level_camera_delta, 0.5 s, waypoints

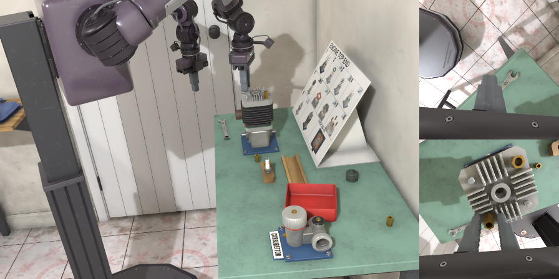R 56 548 1387, -1 100 0, -30 0 -95, 23. L -123 605 1561, 0 100 0, 78 0 63, 0. Base. Camera 755, -5 47 88, 99 11 0

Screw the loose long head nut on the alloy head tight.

R500500501500516499477 L500500500500500500501 B500500500
